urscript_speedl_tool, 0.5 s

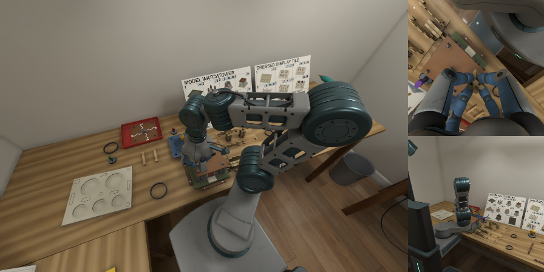R -20 537 319, 1 100 1, -94 1 -35, 20, tips 0 -19 156, 19 0 157, 0 20 157, -20 0 157. Base. Camera 705, 0 76 65, 100 0 0

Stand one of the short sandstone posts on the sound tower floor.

speedl(in_tool([0.000, 0.001, 0.017, -0.01, 0.00, 0.00]), a=5)
rq_move(246)
set_thumb([0.000, 0.000, 0.000])
set_index([0.000, 0.000, 0.000])
set_middle([0.000, 0.000, 0.000])
set_ring([0.000, 0.000, 0.000])
set_base([0.000, 0.000, 0.000])
